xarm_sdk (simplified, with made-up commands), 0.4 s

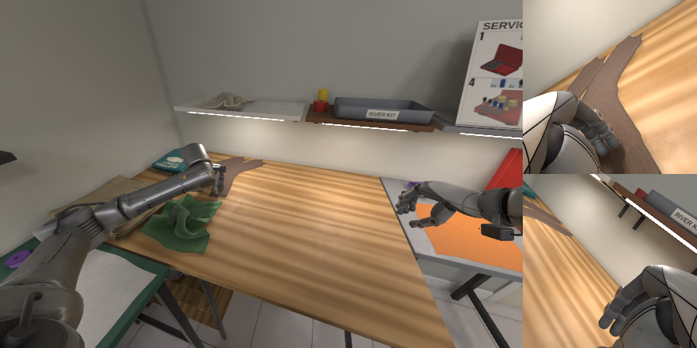R 544 -263 162, 23 12 -97, 87 42 26, 20, tips 16 32 134, 25 68 135, 6 69 136, -11 70 131. L 682 363 29, 0 0 -100, -98 -18 1, 39, tips 14 -23 134, 25 -78 136, 7 -78 135, -11 -79 131. Base. Head 15 33. Camera 140 23 499, 81 22 -55, 26 -97 0
right.set_servo_cartesian([544.3, -263.0, 162.3, 164.9, -0.2, 115.8])
right.set_gripper_position(165)
right.move_thumb(15.6, 32.4, 134.4)
right.move_index(24.5, 68.2, 134.8)
right.move_middle(6.4, 69.2, 135.5)
right.move_ring(-11.4, 69.7, 131.0)
left.set_servo_cartesian([681.8, 362.5, 29.3, 179.7, 0.0, -79.9])
left.set_gripper_position(320)
left.move_thumb(14.1, -23.1, 133.8)
left.move_index(24.6, -78.3, 135.9)
left.move_middle(6.7, -78.3, 135.3)
left.move_ring(-11.2, -79.2, 131.5)
base.move(0.0, 0.0, 0.0)
head.move(14.9, 32.9)

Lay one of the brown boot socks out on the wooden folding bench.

right.set_servo_cartesian([544.2, -262.8, 162.3, 164.9, -0.2, 115.8])
right.set_gripper_position(164)
right.move_thumb(15.4, 32.0, 134.6)
right.move_middle(6.1, 70.0, 135.3)
left.set_servo_cartesian([681.9, 363.1, 16.0, 179.9, 0.0, -79.9])
left.set_gripper_position(321)
left.move_thumb(13.6, -22.8, 133.5)
left.move_ring(-11.3, -79.6, 131.5)
base.move(0.0, -0.1, 0.0)
